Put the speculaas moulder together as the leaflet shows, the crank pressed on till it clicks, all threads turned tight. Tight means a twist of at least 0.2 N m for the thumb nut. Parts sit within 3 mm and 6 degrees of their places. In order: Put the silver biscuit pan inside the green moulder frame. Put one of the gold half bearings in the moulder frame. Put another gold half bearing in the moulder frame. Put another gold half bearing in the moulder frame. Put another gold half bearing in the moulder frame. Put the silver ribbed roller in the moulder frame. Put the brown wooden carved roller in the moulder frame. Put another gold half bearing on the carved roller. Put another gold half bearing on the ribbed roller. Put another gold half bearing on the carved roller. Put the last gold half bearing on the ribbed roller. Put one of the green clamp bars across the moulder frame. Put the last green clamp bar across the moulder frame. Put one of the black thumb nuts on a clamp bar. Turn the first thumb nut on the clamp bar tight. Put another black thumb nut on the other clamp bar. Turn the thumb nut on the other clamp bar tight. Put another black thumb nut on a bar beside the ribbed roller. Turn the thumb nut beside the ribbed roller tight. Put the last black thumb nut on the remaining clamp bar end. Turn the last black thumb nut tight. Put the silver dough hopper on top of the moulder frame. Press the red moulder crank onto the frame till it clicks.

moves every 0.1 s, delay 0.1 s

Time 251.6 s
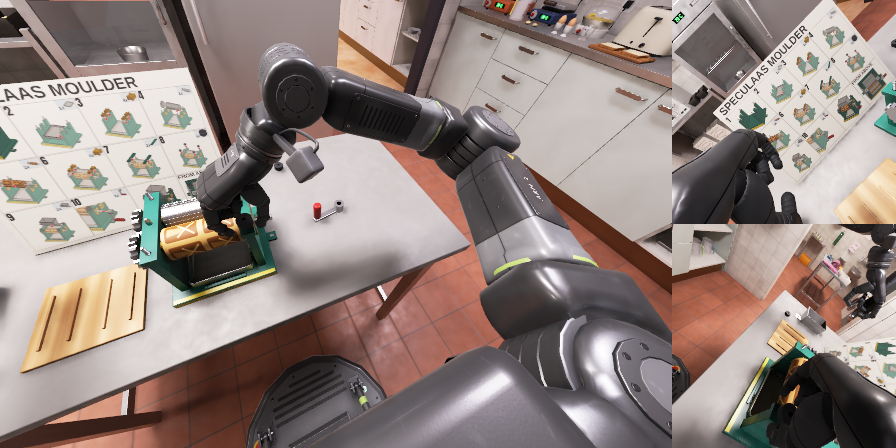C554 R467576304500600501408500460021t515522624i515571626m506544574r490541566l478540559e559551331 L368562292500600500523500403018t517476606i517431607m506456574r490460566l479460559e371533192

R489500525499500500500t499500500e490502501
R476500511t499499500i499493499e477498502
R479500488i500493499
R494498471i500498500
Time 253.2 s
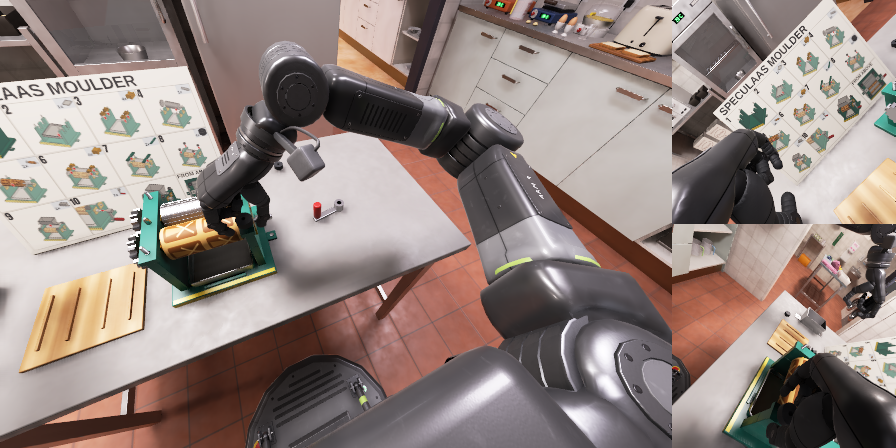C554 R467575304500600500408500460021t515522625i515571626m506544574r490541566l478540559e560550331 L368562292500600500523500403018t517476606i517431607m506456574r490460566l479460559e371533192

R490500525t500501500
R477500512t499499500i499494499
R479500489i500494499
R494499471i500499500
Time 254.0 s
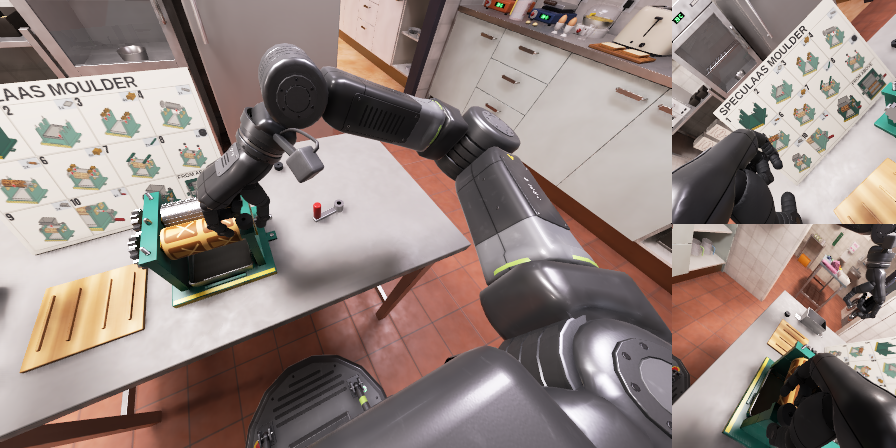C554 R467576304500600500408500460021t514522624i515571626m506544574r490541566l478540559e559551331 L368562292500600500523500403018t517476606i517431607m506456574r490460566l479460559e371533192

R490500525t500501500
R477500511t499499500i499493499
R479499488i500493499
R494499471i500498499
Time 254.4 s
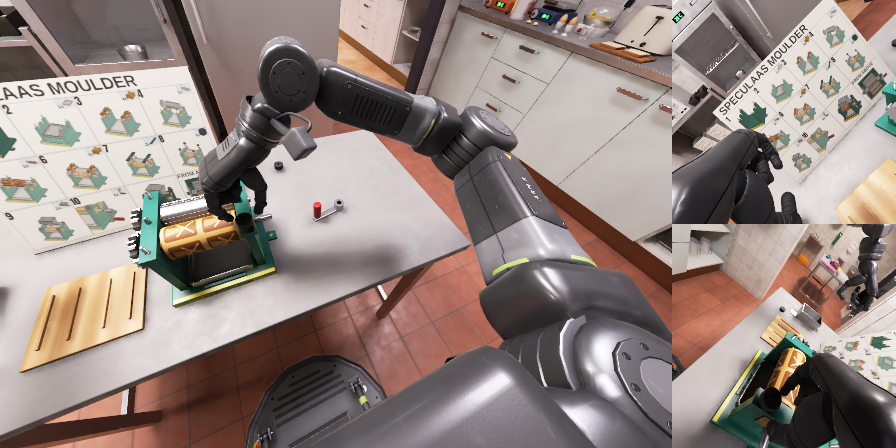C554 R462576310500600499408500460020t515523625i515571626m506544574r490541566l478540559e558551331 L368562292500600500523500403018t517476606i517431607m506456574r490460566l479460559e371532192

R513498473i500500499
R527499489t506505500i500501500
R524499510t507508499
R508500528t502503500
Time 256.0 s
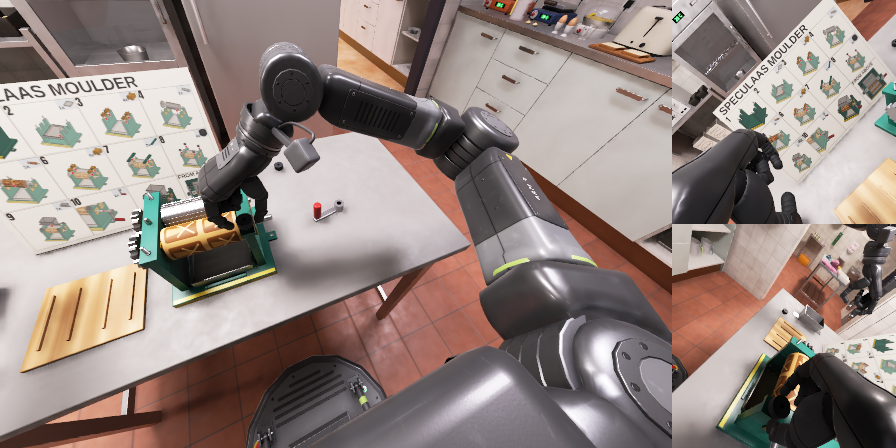C554 R464576307500600500408500460019t516524625i515571625m506544574r490541566l478540559e559551331 L368563292500600500523500403018t517476606i517431607m506456574r490460566l479460559e371533192

R508498494
R513498493
R509498507501500500500
R500498523
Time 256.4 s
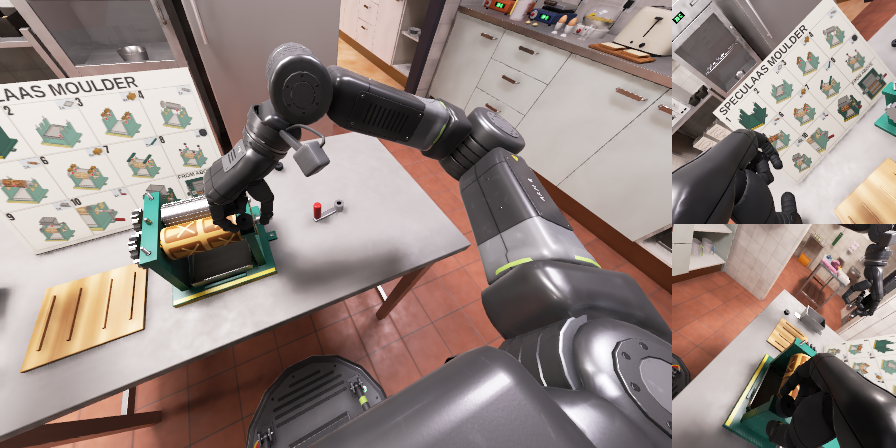C554 R467576306500600500408500460020t515523625i515572626m506544574r490541566l478540559e561551331 L368563292500600500523500403018t517476606i517431607m506456574r490460566l479460559e371533192

R485499518
R477500501i500493499
R486500479e483494501
R503498470i500499500e499494500
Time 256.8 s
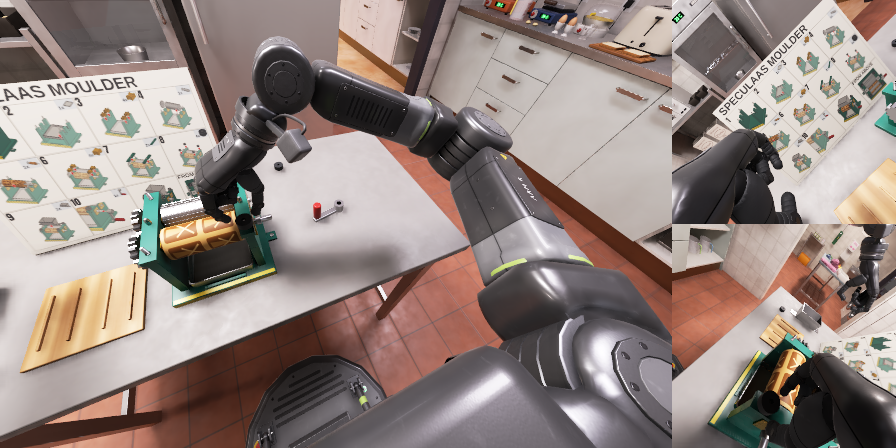C554 R461576310500600500408500460020t515523625i515571625m506544574r490541566l478540559e556551331 L368563292500600500523500403018t517476606i517431607m506456574r490460566l479460559e371532192

R521498481e517498499
R528499498t506507499e525503498
R517499520e517504498
R499500530t501501500e500503500
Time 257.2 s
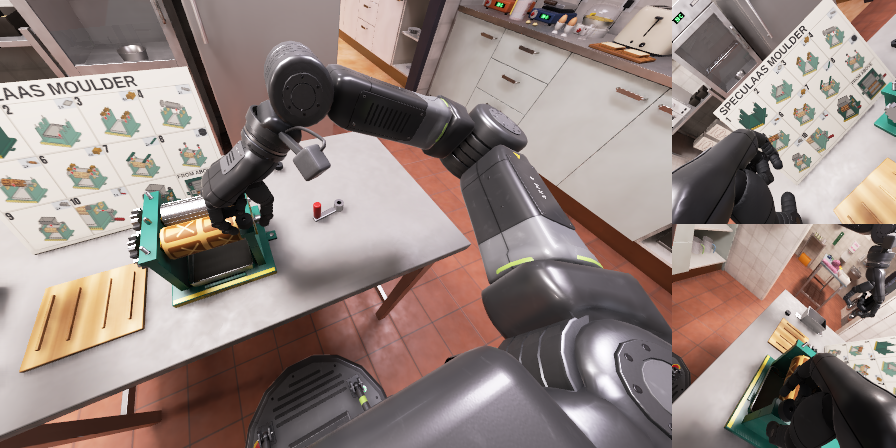C554 R468575305500600501408500460020t515523624i515571625m506544574r490541566l478540559e561550331 L368562292500600500523500403018t517476606i517431607m506456574r490460566l479460559e371533192

R482500520t500499500
R476501501i499491499
R486499479i500497499
R503498470
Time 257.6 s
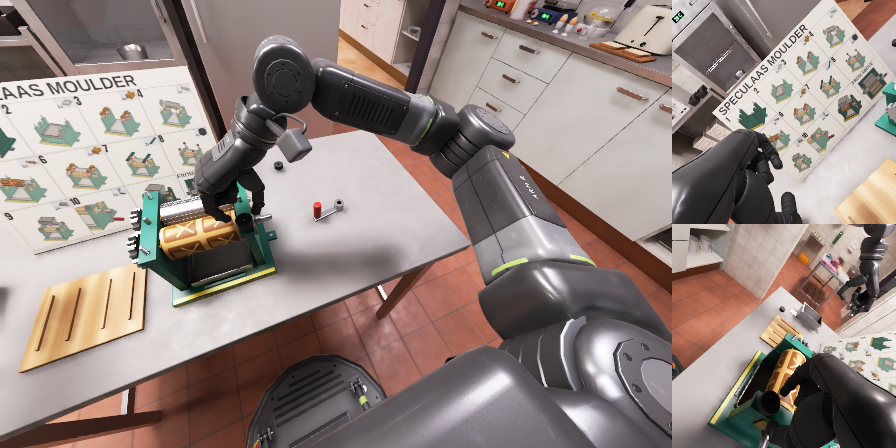C554 R461576309500600500408500460020t515523624i515570625m506544574r490541566l478540559e557550331 L368562292500600500523500403018t517476606i517431607m506456574r490460566l479460559e371532192

R521498480i500501500
R527499498t506507500
R517500521t502504500
R499500530t500501500e501500500
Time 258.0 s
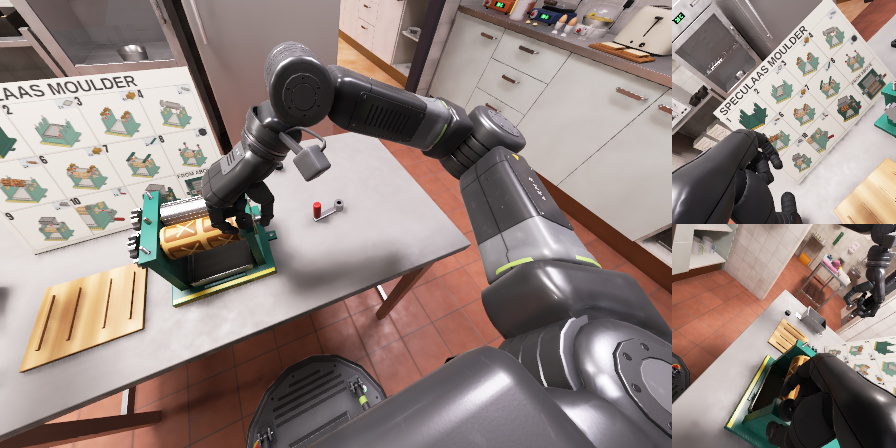C554 R468576305500600501408500460020t515523624i515571625m506544574r490541566l478540559e561550331 L368562292500600500523500403018t517476606i517431607m506456574r490460566l479460559e371533192

R482499520
R475500501i499491499
R485499478i500496500
R503498469i500499500
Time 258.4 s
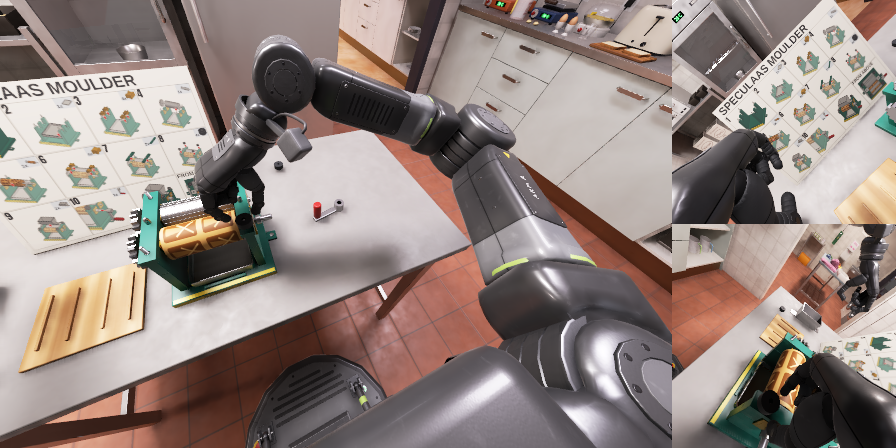C554 R461576309500600500408500460020t515523624i515571625m506544574r490541566l478540559e557550331 L368562292500600500523500403018t517476606i517431607m506456574r490460566l479460559e371532192

R521498480
R528499499t507507500
R517500521t503504500
R499500530t501501500
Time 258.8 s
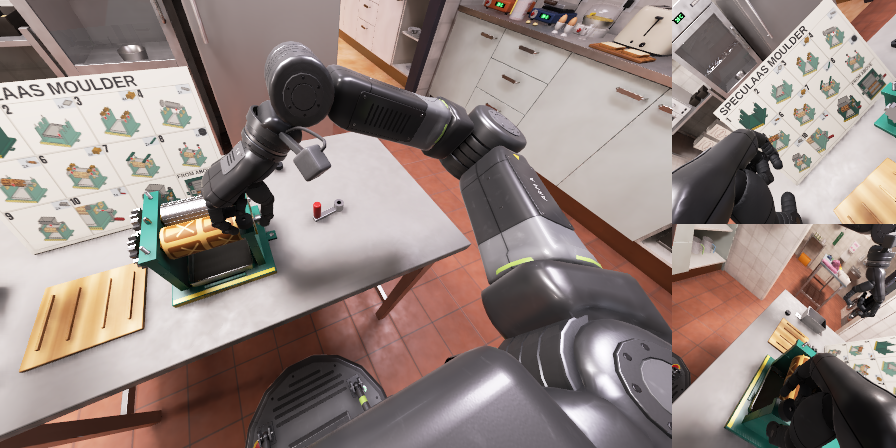C554 R468576305500600501408500460020t515523624i515571625m506544574r490541566l478540559e561550331 L368562292500600500523500403018t517476606i517431607m506456574r490460566l479460559e371533192

R481500520t499500500e483497502
R475500501i499491499
R486499478i500497500
R504498469
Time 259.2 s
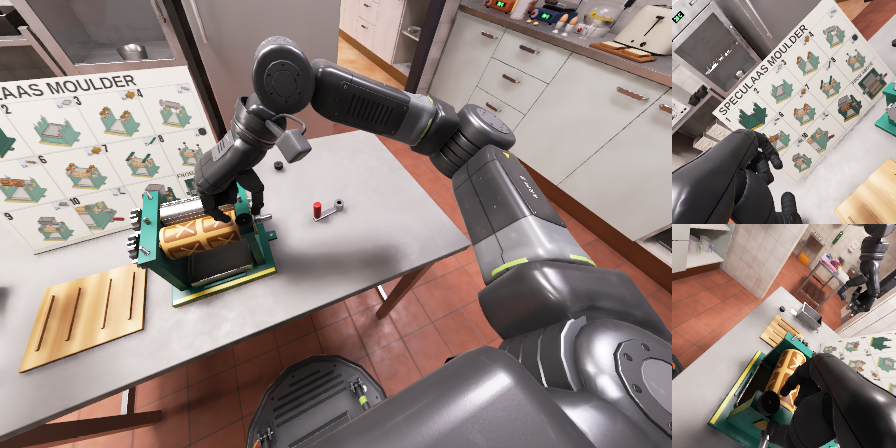C554 R461576309500600500408500460019t515523624i515571625m506544574r490541566l478540559e557550331 L368562292500600500523500403018t517476606i517431607m506456574r490460566l479460559e371532192

R521498482500496500500
R527498500499493501500t507506500
R515499522500491500500t503504500
R497500529500491500500t501501500
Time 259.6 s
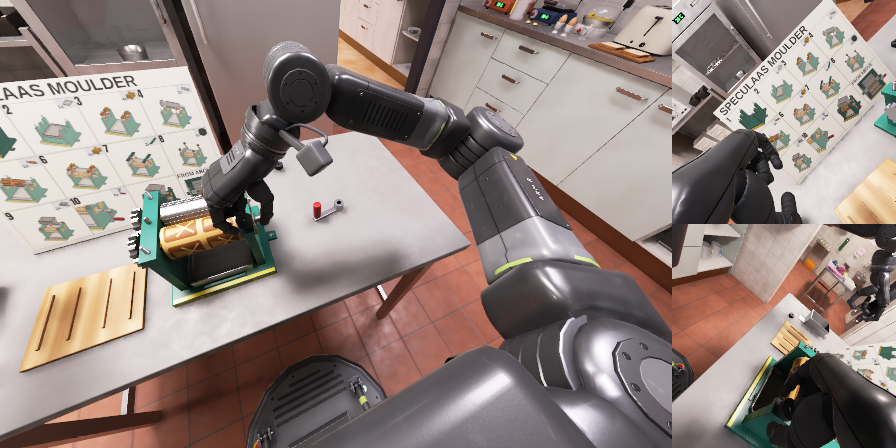C554 R468576306500600500411500454020t515522624i515571626m506544574r490541566l478540559e560551331 L368562292500600500523500403018t517476606i517431607m506456574r490460566l479460559e371533192

R480500517500491500500e475499502
R476501496500491500500i500492499
R490499476500491500500
R510498471500491500500i500499500
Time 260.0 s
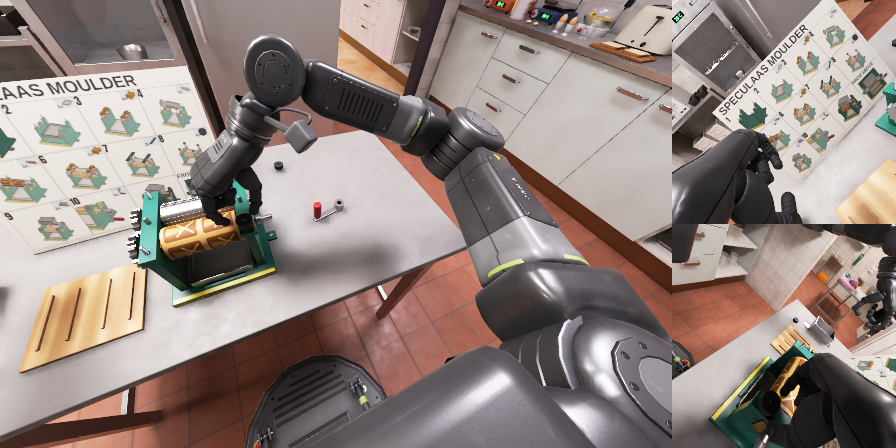C554 R461576308500600500418500443019t515523624i515570625m506544574r490541566l478540559e554551331 L368562292500600500523500403018t517476606i517431607m506456574r490460566l479460559e371532192

R525498487500491500500i500501500
R526499507500490500500t506506500
R509500524500491500500t502503500
R489500527500491500500t500501500
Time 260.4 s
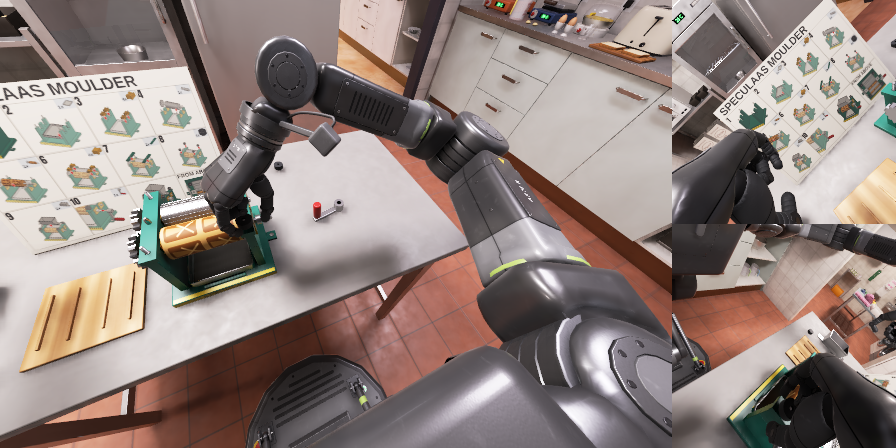C554 R469576307500600501426500433021t516523625i515572626m506544574r490541566l478540559e556553331 L368562292500600500523500403018t517476606i517431607m506456574r490460566l479460559e370533192

R476500511500491500500i499496500e471496500
R478500490500491500500i499491499
R497498474501491500500
R517498474501491500500i500499500
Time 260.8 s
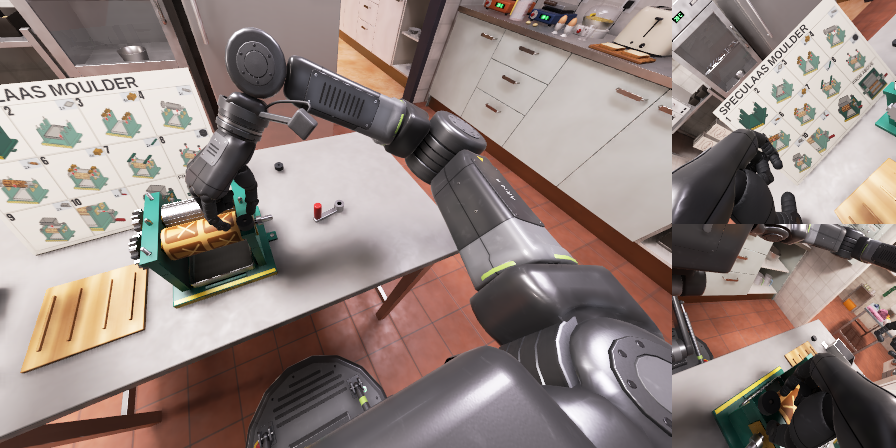C554 R461577308500600500436500424019t515523625i515570625m506544574r490541566l478540559e548553331 L368563292500600500523500403018t517476606i517431607m506456574r490460566l479460559e371533192

R527498493500491500500
R523499513499491500500t505506499i500501500
R503499525500491500500
R482500523500491500500
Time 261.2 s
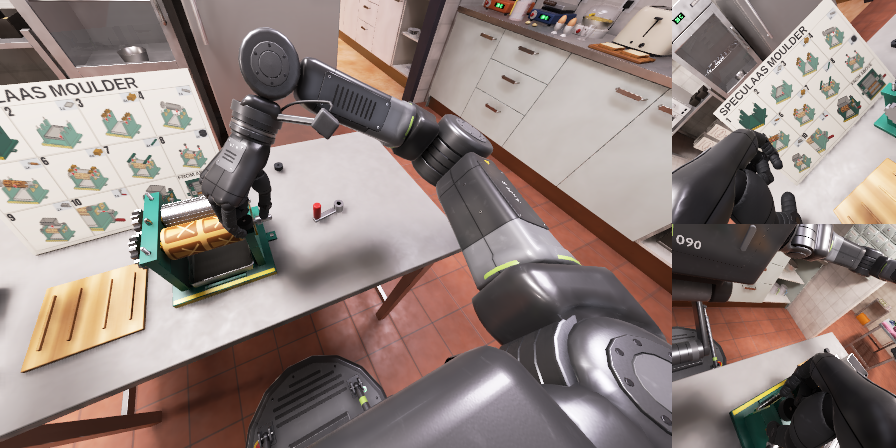C554 R468576308500600500446500416020t515523624i515571626m506544574r490541566l478540559e551554331 L368562292500600500523500403018t517476606i517431607m506456574r490460566l479460559e370533192

R474500504500491500500
R481500484500491500500t500499500i500491499e475496498
R504499474501491500500
R522498478501492500500i500499500
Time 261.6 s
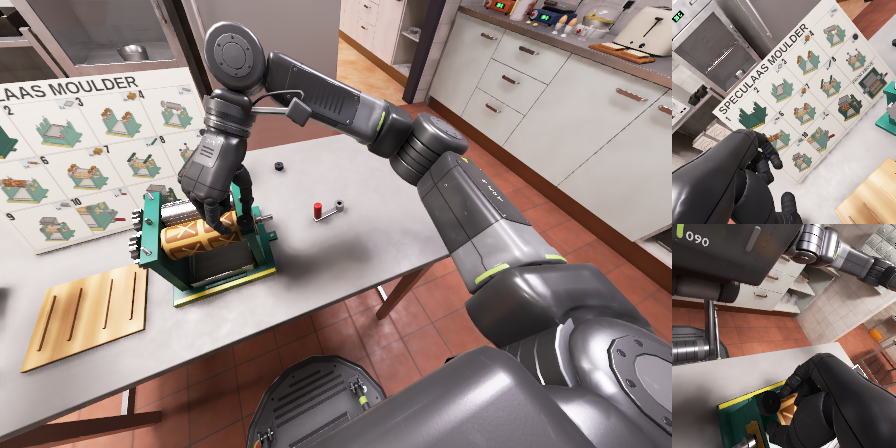C554 R461576307500600500458500409019t515523624i515571625m506544574r490541566l478540559e541554330 L368563292500600500523500403018t517476606i517431607m506456574r490460566l479460559e371532192

R519498496500495500500
R505499510t505506500
R496499513t503505500
Rt501502500
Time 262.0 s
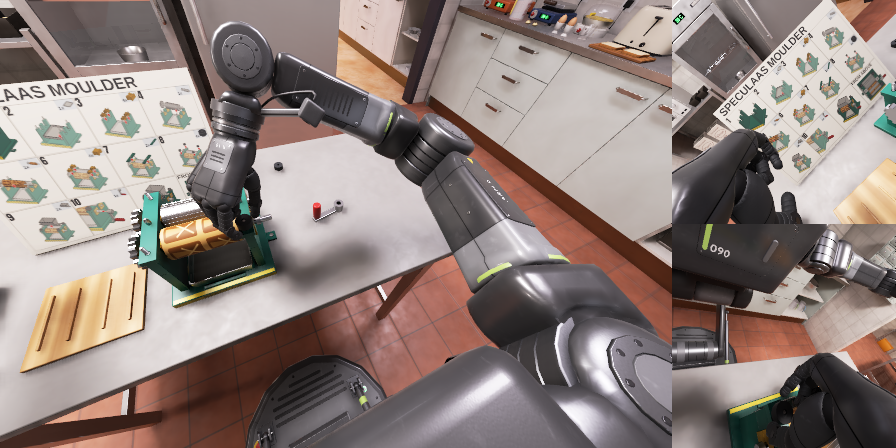C554 R465576307500600500463500407020t515522624i515570625m506544574r490541566l478540559e543554331 L368562292500600500523500403018t517476606i517431607m506456574r490460566l479460559e370533192

hold
R502499500t499499500
hold
Rt500504500i500495500
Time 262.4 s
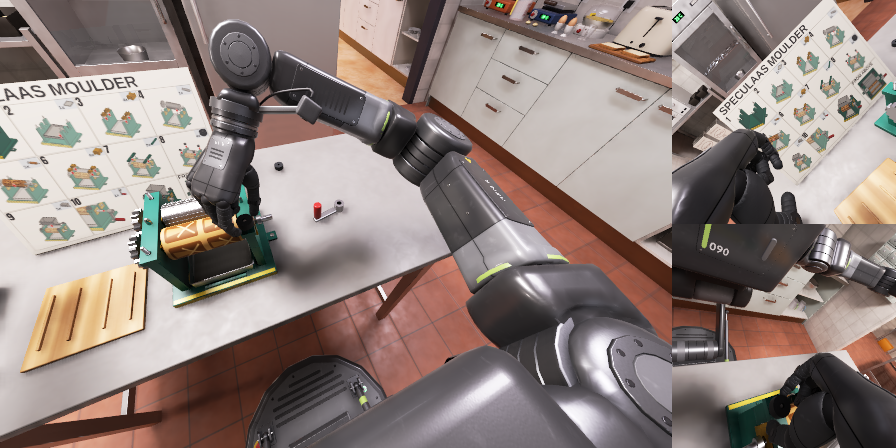C554 R465576308500600500463500407019t515523624i515570625m506544574r490541566l478540559e542554331 L368563292500600500523500403018t517476606i517431607m506456574r490460566l479460559e371533192

R500499499500499501500t500504500
Rt500504500i500495500
Rt500503500i499500500
Rt500503500i500501500
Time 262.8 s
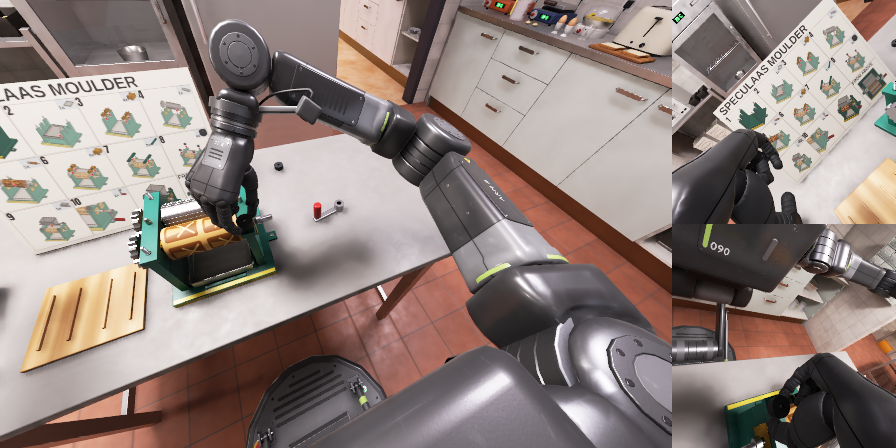C554 R464576307500600500464500407014t515527624i515567626m506544574r490541566l478540559e542554331 L368563292500600500523500403018t517476606i517431607m506456574r490460566l479460559e371533192

Rt500499500i500498499
Rt501517495i503480494m500500499r500500499l501500499
Rt503534485i506464483m500500497r500500497l501500497
Rt506545475i510455473
Ri509456473m500500497r500500497l501500497
R502498499t506544475m500500497r500500497
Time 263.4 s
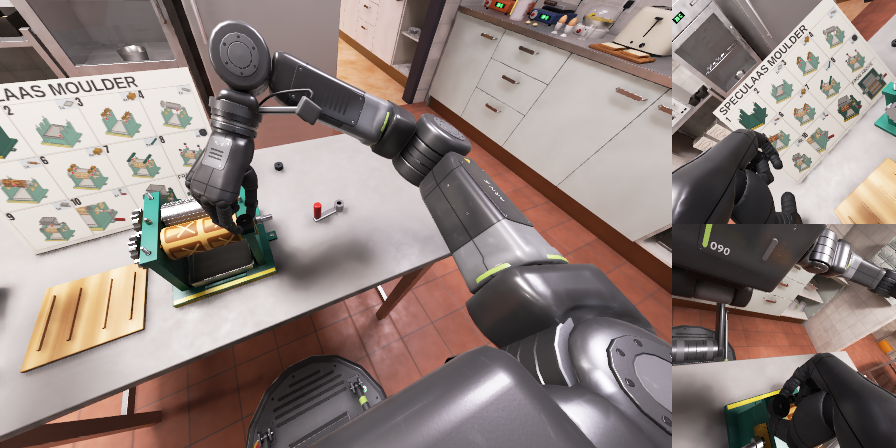C554 R464576307500600500464500407009t516530623i515564625m507544571r490541563l479540557e542554331 L368563292500600500523500403018t517476606i517431607m506456574r490460566l479460559e371533192

Rt506543476m500500497l500500498
Ri510454472m500500497r500500497l500500498
hold
Rm500500497r500501497l500501498
R501498498500502500500
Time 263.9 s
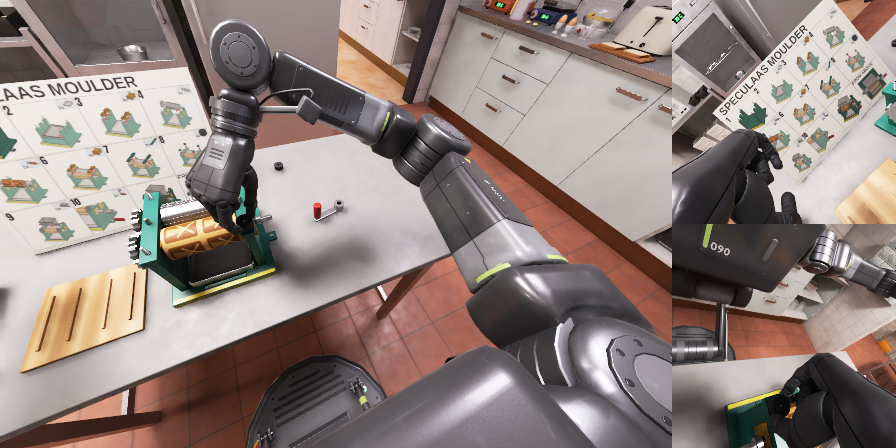C554 R465576307500600500464500407009t515531623i515565625m507544567r490540560l479540554e542554330 L368563292500600500523500403018t517476606i517431607m506456574r490460566l479460559e371533192

R501498498500513500500m500500497r500501498l500501498
R501499499500525500500
R501499499500531500500m500501498r500501498l500501499e526496502
R501498498500533500500
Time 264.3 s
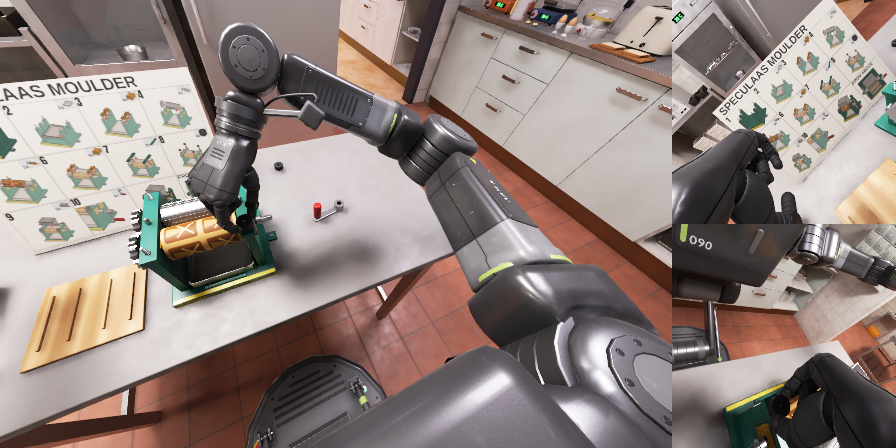C554 R465576307500600500449500414009t515531623i515565625m507544564r490542557l478541552e546554331 L368563292500600500523500403018t517476606i517431607m506456574r490460566l479460559e371533192

R501498498500533500500
R501498499500533501500
R500498499500532501500
R500498499500533501500
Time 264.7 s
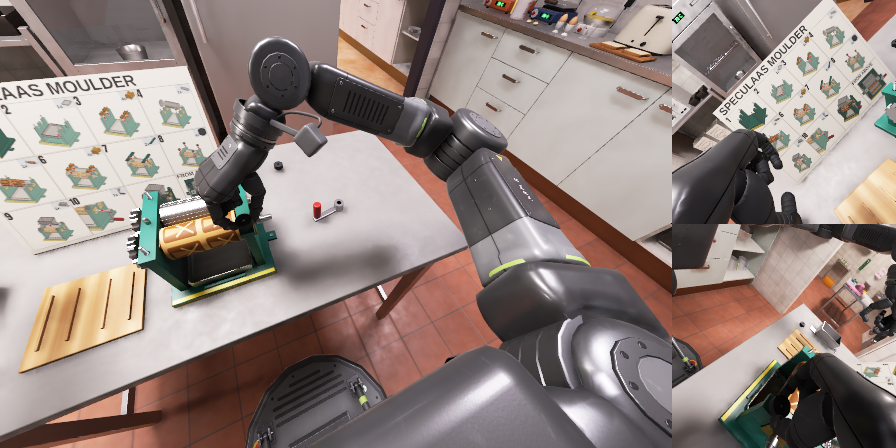C554 R465576307500600500416500445009t514531623i515565625m507545563r490542556l478542551e556552331 L368562292500600500523500403018t517476606i517431607m506456574r490460566l479460559e371533192

R500498499501533500500e514485499
R500498499501533500500
R500498499500533500500
R500498499500533501500
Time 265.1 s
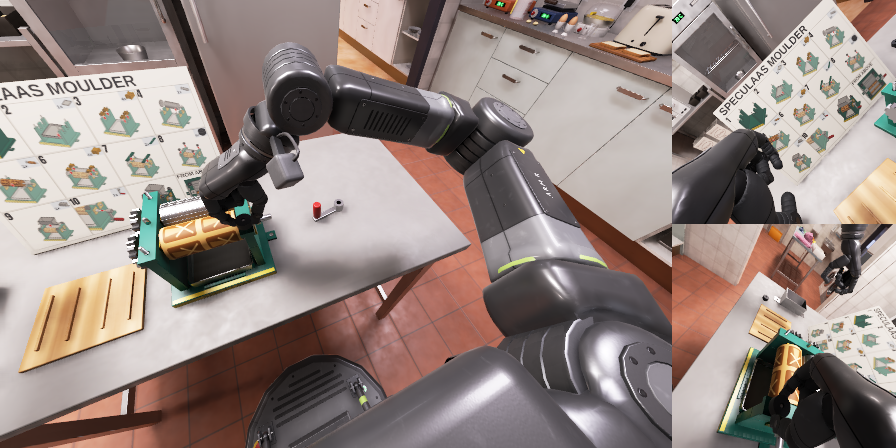C554 R465576307500600500401500488009t514531623i515565625m507545563r490542556l478542551e561546331 L367562292500600500523500403018t517476606i517431607m506456574r490460566l479460559e370533192

R500498500500533500500
R500498500501533500500
R500498500501533500500
R500498500501533500500
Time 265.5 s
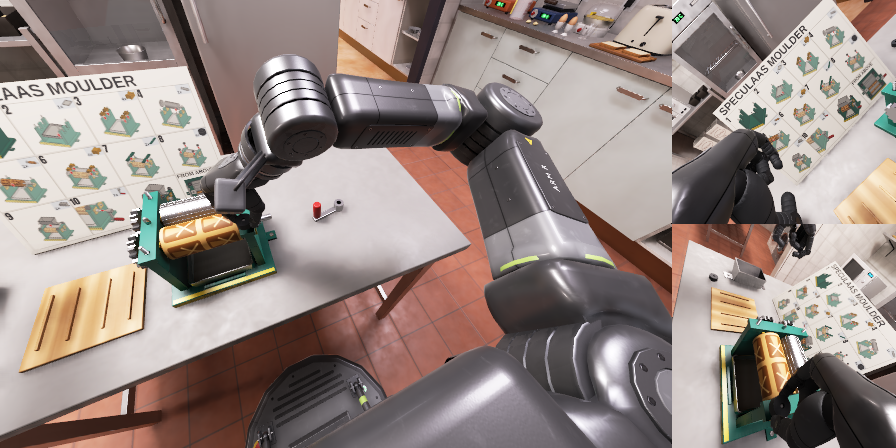C554 R465576307500600500405500533009t513531623i515565625m507545563r490542556l478542551e559542331 L367562292500600500523500403018t517476606i517431607m506456574r490460566l479460559e370533192

R500498500500533500500t510543476r499501500e474482498
R500498500500533500500
R500498501501533499500
R500498500501533499500e467483495
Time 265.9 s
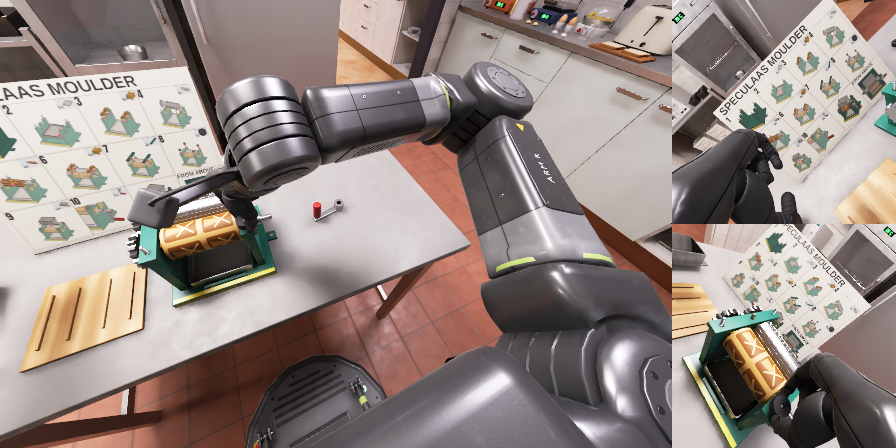C554 R465576307500600499429500571009t513531623i515565625m507545563r490543556l478542551e551536330 L367562292500600500523500403018t517476606i517431607m506456574r490460566l479460559e371533192

R500498500501533499500e468471490
R500498500500534499500e472459486
R500498501500533499500e474453480
R500498501501533500500e472458477
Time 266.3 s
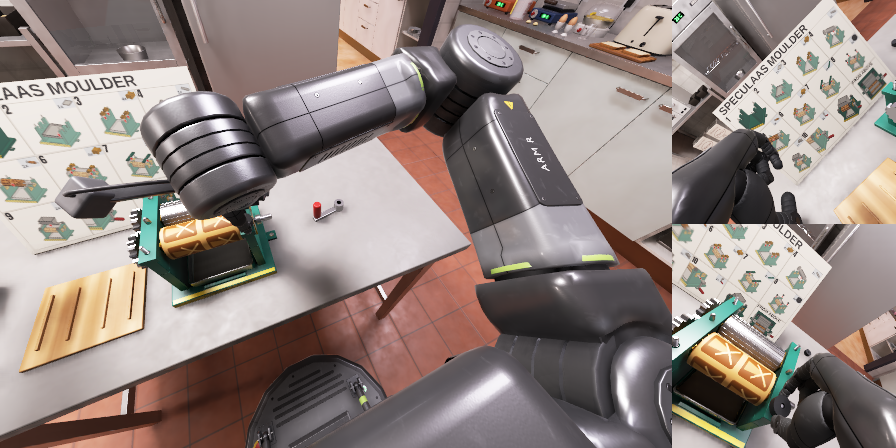C554 R465576307500600500468501595009t513531623i515565625m507545563r489543556l478542551e539525327 L368562292500600500523500403018t517476606i517431607m506456574r490460566l479460559e371532192

R501498501501533500500e473465477
R501498501500532500500e475473479
R501498501500521499500t511543476i510455473
R501498501500509499500
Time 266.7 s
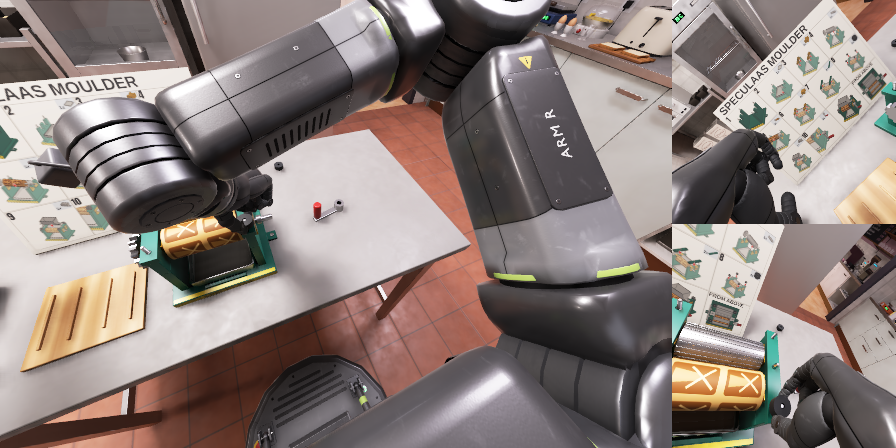C554 R465577307500600500512500599009t512531623i515565625m507545563r489543556l478542551e530511318 L368563292500600500523500403018t517476606i517431607m506456574r490460566l479460559e371533192

hold
Rt513543475
hold
Rt506524491i504475490
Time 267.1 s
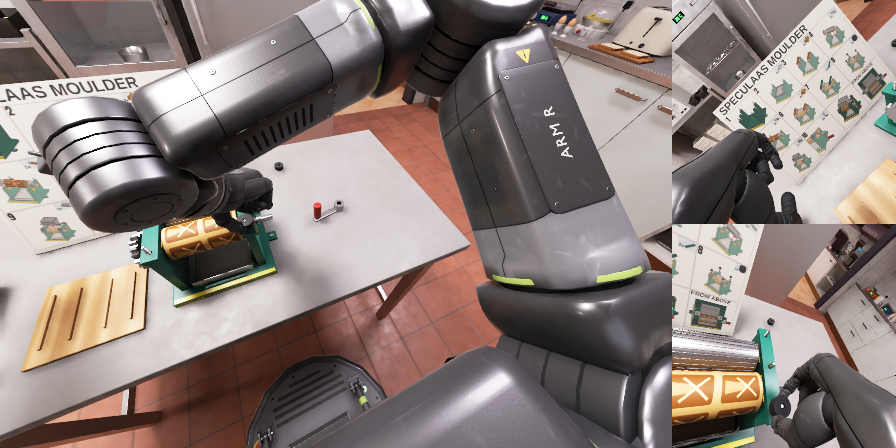C554 R465577307500600500519500598009t513531623i515565625m507545563r489543556l478542551e528510317 L368563292500600500523500403018t517476606i517431607m506456574r490460566l479460559e371532193

Rt498500500i501500500
Rt498500500i500501500
Rt499500499i500502500
Rt501500499i500502500
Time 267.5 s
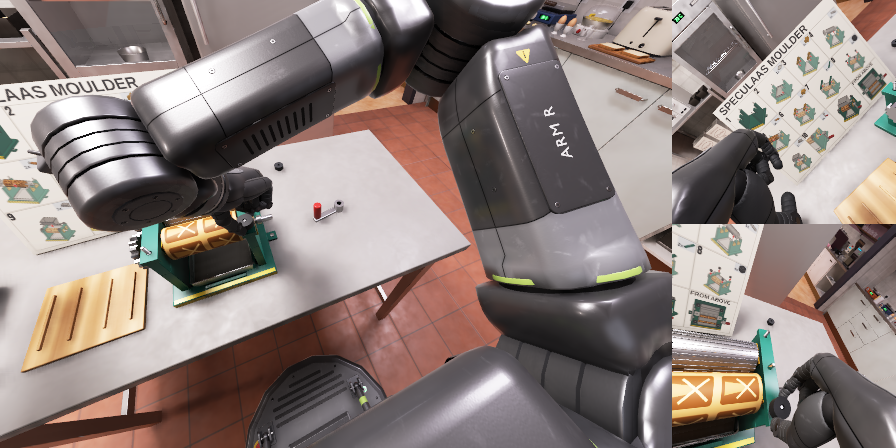C554 R464576308500600500520500598013t511528624i515566625m507545563r489543556l478542551e528510317 L368563292500600500523500403018t517476606i517431607m506456574r490460566l479460559e371532192

Rt501499499i500503500
Rt502494500i500505500m500499504r500498503l501498502
Rt503494501m500499506r501497504l501498503
R502499500500489500500t503496501i500501500m500500506r500498506l501498505
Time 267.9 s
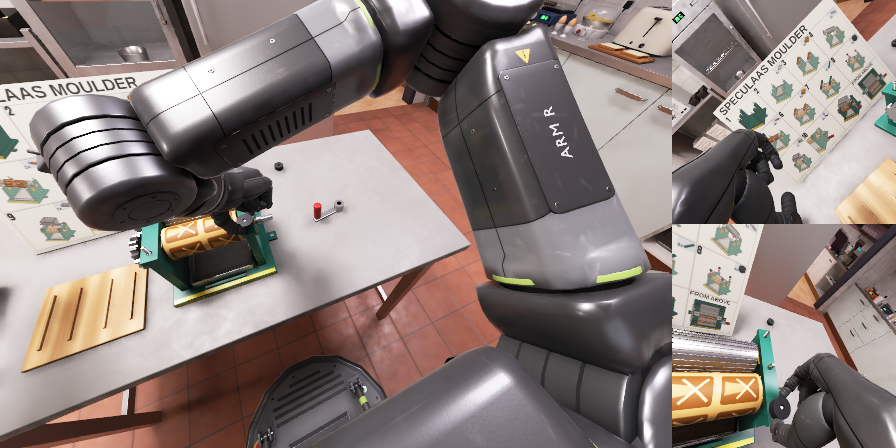C554 R464576308501600500520500598017t512525623i515569625m507545564r490542557l478541552e528510317 L368563292500600500523500403018t517476606i517431607m506456574r490460566l479460559e371532192

R502499500500469500500t502500501m500500506r500500505l500499504
R502499501500454501500m499499505r500499503e540506513
R502499501500448501500t500501500r500500502l500500502
R502499500500447501500m500500502r500500502
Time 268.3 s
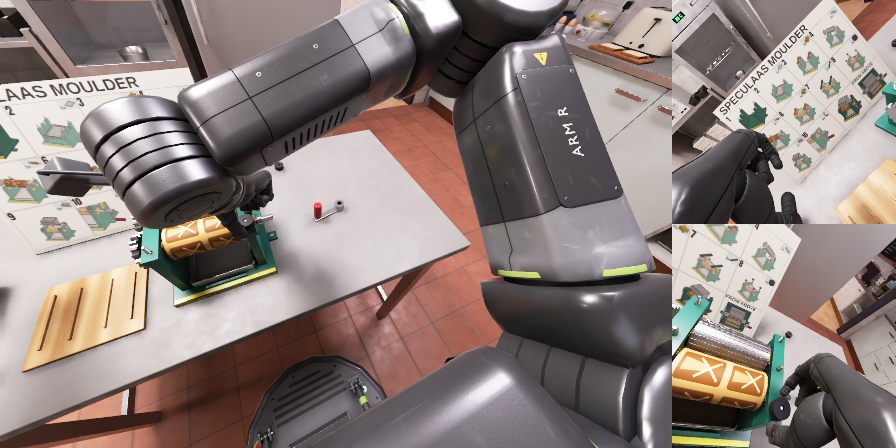C554 R465576308501600500484500599020t515522624i515571625m507544572r490540563l478539557e537511320 L368563292500600500523500403018t517476606i517431607m506456574r490460566l479460559e371532192

R501499499500446500500r500500502l501500502e550522513
R501499499500447500500r500500502
R501498499500448501500
R501499500499450501500
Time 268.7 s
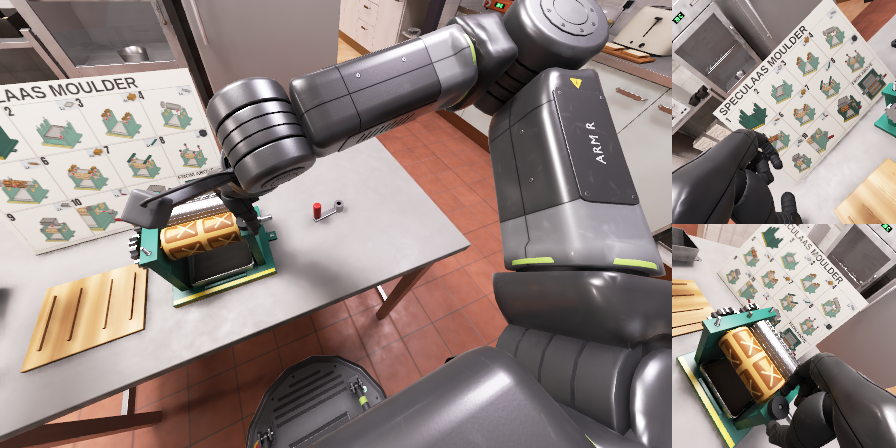C554 R464577308502600500422501562020t515523624i515571625m507544574r490540566l479539559e555519326 L368563292500600500523500403018t517476606i517431607m506456574r490460566l479460559e371533192

R501499500499451501500
R501499500499453501500
R500498500500452501500e497543510
R501499500500452501500e485547510
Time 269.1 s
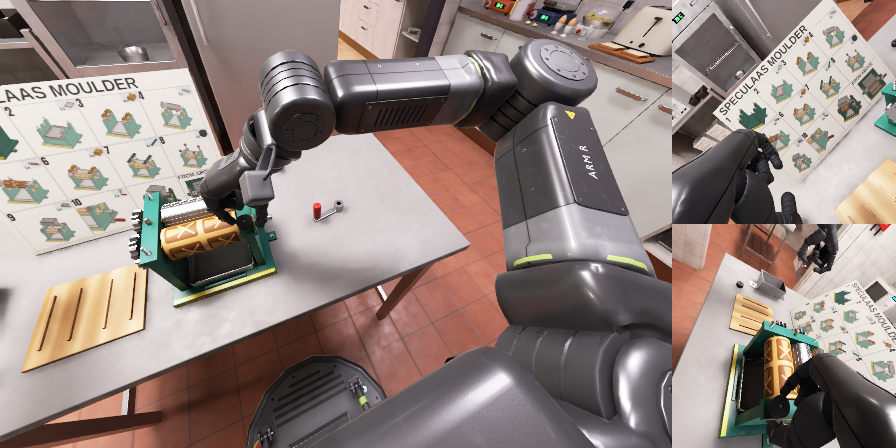C554 R465577308501600500400501499020t515523624i515571625m507544574r490540566l479539559e564530328 L367563292500600500523500403018t517476606i517431607m506456574r490460566l479460559e371533192

R501500500499450501500
R501499500499448500500
R501499499500446500500
R501499499500448501500
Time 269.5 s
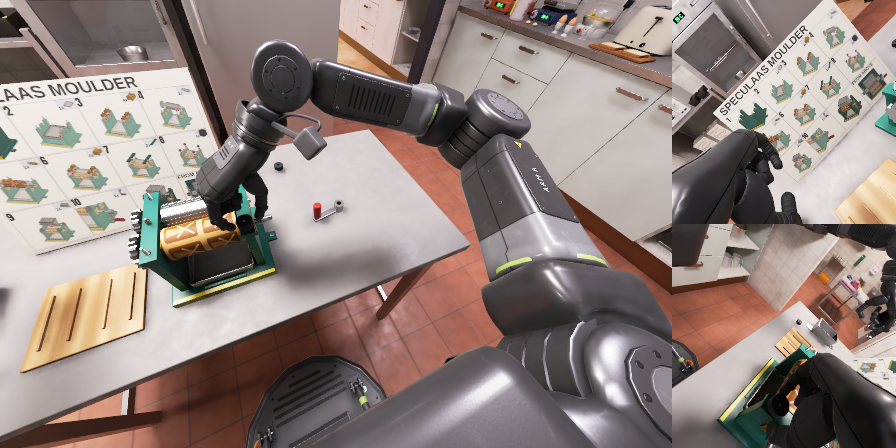C554 R464576308500600500423500436020t515523624i515571625m507544574r490540566l479539559e556545331 L367562292500600500523500403018t517476606i517431607m506456574r490460566l479460559e371533192

R501499499500465501500e470503499
R501499500500484500500
R502499500
hold
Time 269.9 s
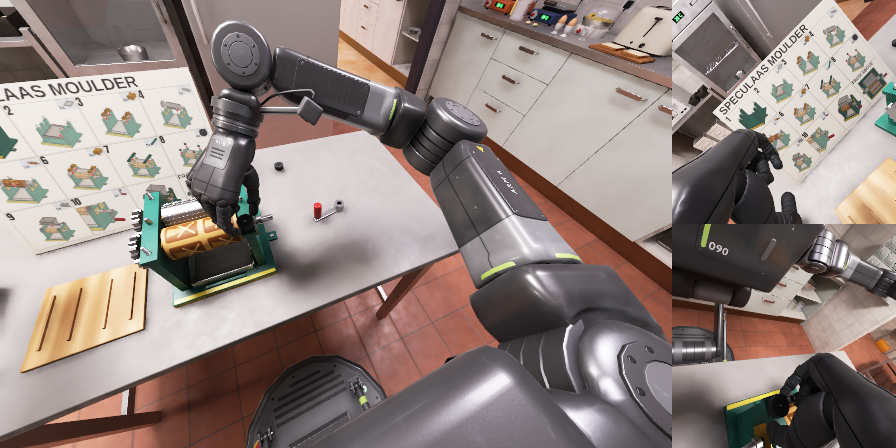C554 R465576308499600499464499407020t515523624i515571625m507544574r490540566l479539559e545548331 L368563292500600500523500403018t517476606i517431607m506456574r490460566l479460559e371533192

hold
hold
R500499499t500502500
R500499498501501499500t500504500i500496500
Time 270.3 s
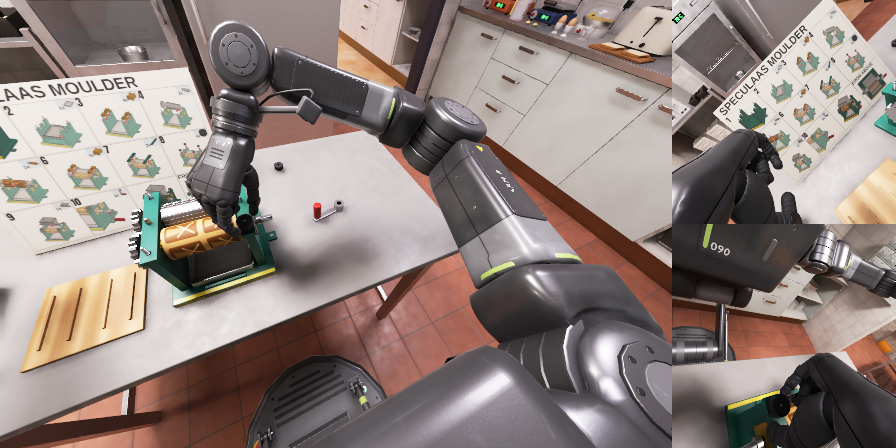C554 R464576308500600500464499407020t515523624i515571625m507544574r490540566l479539559e544548331 L368563292500600500523500403018t517476606i517431607m506456574r490460566l479460559e371533192

Rt500504500
Rt500504500
Rt500504500i500497500
Rt500499500i500497500
Ri500496500
R501499499t501517496i502485496m500500499r500500499l500500499
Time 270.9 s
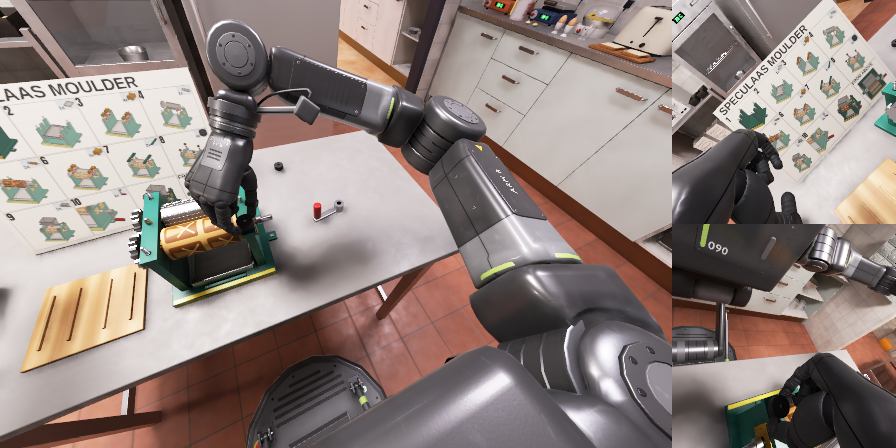C554 R464576307501600500463501407014t515526624i515567625m507544574r490540566l479539559e544547331 L368563292500600500523500403018t517476606i517431607m506456574r490460566l479460559e371533192

Rt503529490i504474490m500500497r500500497l500500497
Rt502524492i503479492l501500497
Rt503524492i504478492m500500497r500500497
Rt503525492i504477491m500500497r500500497l501501498
Rt503526491i504476491m500500497l500500498
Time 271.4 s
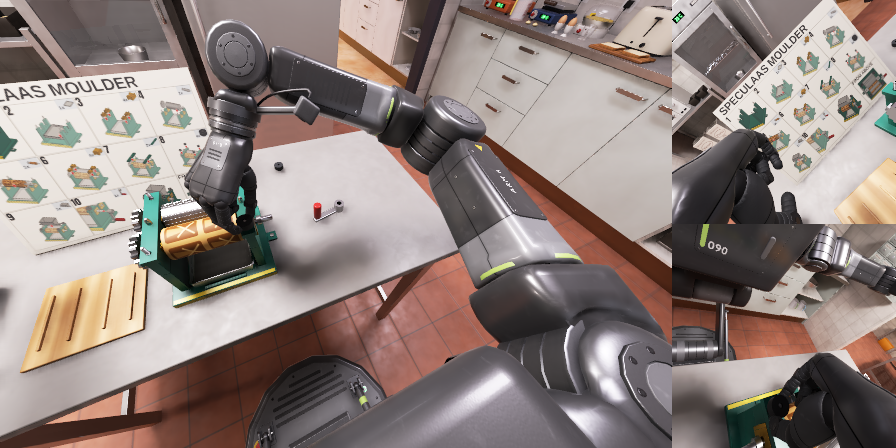C554 R464576307501600500463501407010t515529624i515564625m507544571r490540563l479539556e544547331 L368563292500600500523500403018t517476606i517431607m506456574r490460566l479460559e371533192

Rt503527490i504475490m500500497r500500497l500500498
Rt504531487i506470487m500500497l500500498
R502499499500507500500t505536483i507466483m500500497r500501497l500501498
R502499499500519500500t506539481i508464481m500500497l500501498
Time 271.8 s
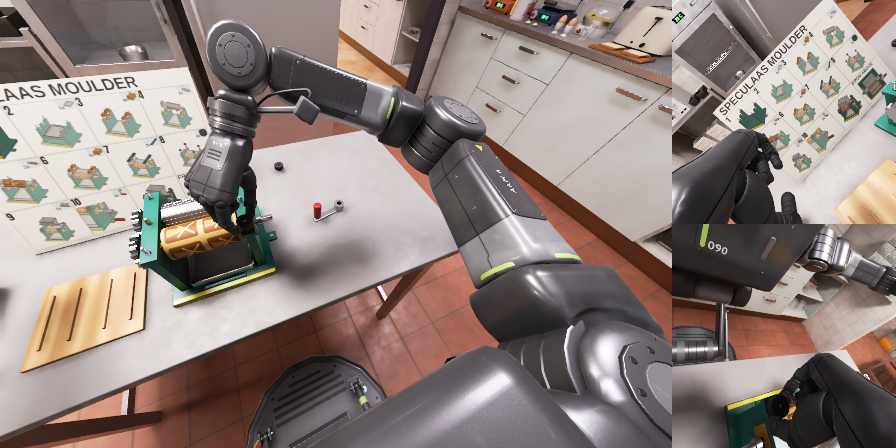C554 R464576307501600500463501407010t514529624i515564625m507544567r490540560l479539554e544547331 L368563292500600500523500403018t517476606i517431607m506456574r490460566l479460559e371533192

R502499499500528500500t507543478i508461478m500500497r500501498
R502499499500532500500t509546474i509457473m500501498r500501498l500501499e527493500
R501498499500533501500t512546473i509457473
R501498499500533501500t515545474r500501499l500501499
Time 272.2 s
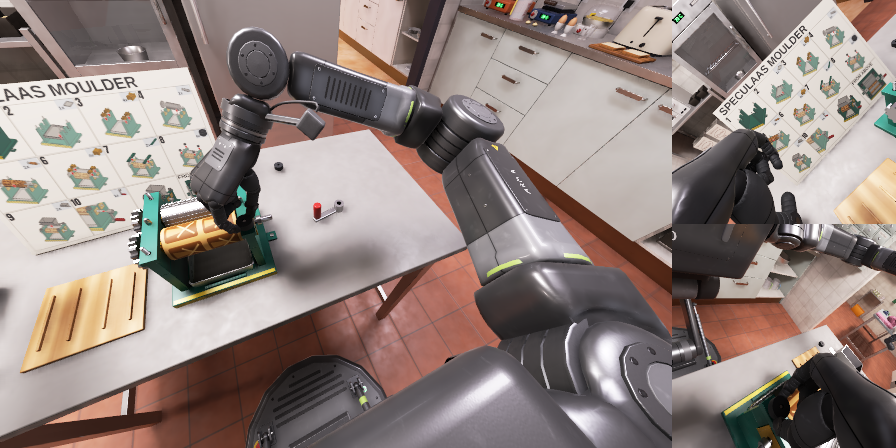C554 R464577307501600500435501424008t508531623i516563625m507544563r490541557l478541552e552546331 L368562292500600500523500403018t517476606i517431607m506456574r490460566l479460559e371533192

R501498500500533501500r499502499
R501498500500533500500
R501498500500528500500t520545474i508458474e513483497
R501498500500520500500
